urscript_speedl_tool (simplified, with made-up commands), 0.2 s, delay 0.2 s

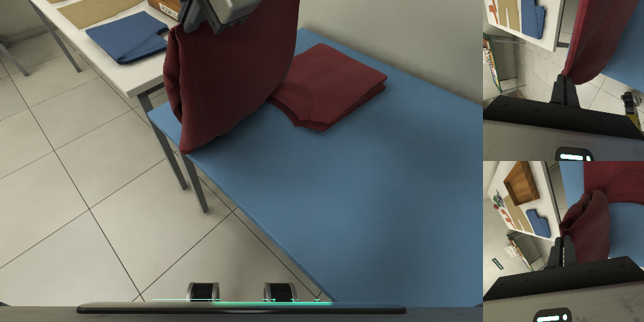R 102 146 511, -46 74 49, 51 67 -54, 4. L -75 146 342, -46 74 49, 51 67 -54, 3. Base. Head 0 56. Camera 1263, 0 83 56, 100 0 0

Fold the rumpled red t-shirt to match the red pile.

right: speedl(in_tool([0.000, 0.099, -0.019, -0.15, 0.01, 0.00]), a=5)
right: rq_move(255)
left: speedl(in_tool([0.002, 0.099, -0.018, -0.19, -0.02, 0.02]), a=5)
left: rq_move(255)
set_base([0.000, 0.000, 0.00])
set_head([0.00, 0.00])
